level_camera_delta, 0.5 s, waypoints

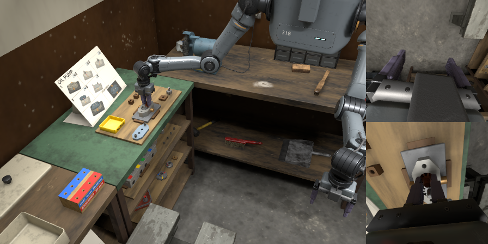R -245 969 1368, 0 100 0, 92 0 -40, 21. L 444 882 617, 0 100 0, -85 0 52, 94. Base. Camera 1044, -3 63 78, 100 5 0

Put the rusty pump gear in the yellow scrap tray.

R500491500500499500480 L500500500 B500500500
